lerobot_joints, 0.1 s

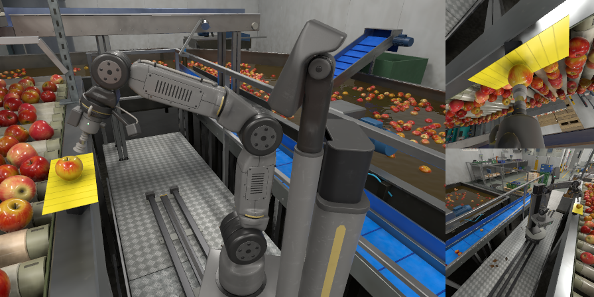R joints -20 -11 -3 81 2 80 4, 427 118 1112, 46 19 -87, -25 97 8, 40. Torso joints 209. Base. Camera 33 634 1395, 12 -89 -44, -99 -14 0
{"j1.pos": -20.4, "j2.pos": -11.0, "j3.pos": -3.1, "j4.pos": 80.9, "j5.pos": 1.7, "j6.pos": 80.3, "j7.pos": 4.3, "grip.pos": 100, "t1.pos": 208.9, "forward.pos": 0.0, "left.pos": 0.0, "turn_left.pos": 0.0}

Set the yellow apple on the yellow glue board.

{"j1.pos": -20.3, "j2.pos": -13.4, "j3.pos": -3.1, "j4.pos": 79.3, "j5.pos": 1.7, "j6.pos": 84.3, "j7.pos": 4.2, "grip.pos": 100, "t1.pos": 208.9, "forward.pos": 0.1, "left.pos": -0.2, "turn_left.pos": 0.0}
